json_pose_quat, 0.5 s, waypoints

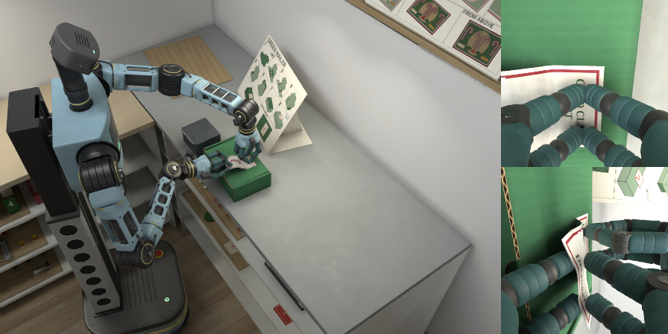R 468 -25 104, 93 22 -31, 30 7 95, 5, tips 19 -13 130, 19 7 129, -19 8 129, -19 -8 129. L 553 -4 90, 0 0 -100, 97 22 0, 0, tips 19 6 130, 19 -5 130, -19 -7 130, -19 4 130. Base. Camera 237 -1227 1394, 17 66 -73, 96 -28 -2
{"right": {"position": [0.468, -0.025, 0.104], "rotation": [0.364, 0.502, 0.633, 0.463], "gripper": 0.005, "thumb": [0.019, -0.013, 0.130], "index": [0.019, 0.007, 0.129], "middle": [-0.019, 0.008, 0.129], "ring": [-0.019, -0.008, 0.129]}, "left": {"position": [0.553, -0.004, 0.090], "rotation": [0.001, 0.624, 0.782, -0.002], "gripper": 0.000, "thumb": [0.019, 0.006, 0.130], "index": [0.019, -0.005, 0.130], "middle": [-0.019, -0.007, 0.130], "ring": [-0.019, 0.004, 0.130]}, "base": [0.000, 0.000, 0.000]}

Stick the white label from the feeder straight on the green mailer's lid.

{"right": {"position": [0.468, -0.025, 0.103], "rotation": [0.364, 0.501, 0.633, 0.464], "gripper": 0.013, "thumb": [0.019, -0.016, 0.131], "index": [0.019, 0.012, 0.131], "middle": [-0.019, 0.012, 0.131], "ring": [-0.019, -0.012, 0.131]}, "left": {"position": [0.553, -0.004, 0.089], "thumb": [0.019, -0.018, 0.115], "index": [0.019, 0.028, 0.104], "middle": [-0.019, 0.025, 0.105], "ring": [-0.019, -0.027, 0.105]}}
